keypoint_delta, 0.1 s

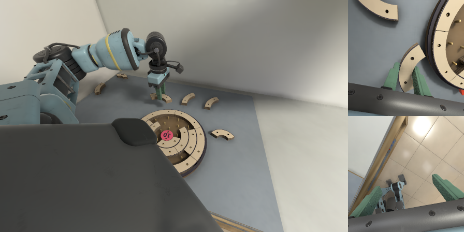R 377 230 -201, 0 100 0, 47 0 -88, 110. L -60 333 448, 1 100 1, -35 1 -94, 28. Base. Head 52 47. Camera 412, 0 73 68, 100 0 0

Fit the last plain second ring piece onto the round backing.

R500501500 L520501449503500501497501493 B500500500
